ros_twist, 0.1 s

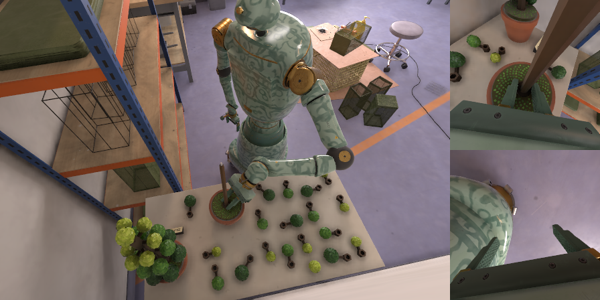R 27 -284 341, 0 1 -100, -1 -100 -1, 110. L 574 317 824, 72 -12 -68, -16 -99 0, 29. Base. Camera 761 595 1715, -33 -45 -83, -76 65 -5

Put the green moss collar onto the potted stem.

right_twist: {linear: {x: 0.000, y: 0.000, z: 0.000}, angular: {x: 0.00, y: 0.00, z: 0.00}}
right_gripper: {position: 0.110}
left_twist: {linear: {x: 0.000, y: 0.000, z: 0.000}, angular: {x: 0.00, y: 0.00, z: 0.00}}
left_gripper: {position: 0.046}
cmd_vel: {linear: {x: 0.000, y: 0.000}, angular: {z: 0.00}}
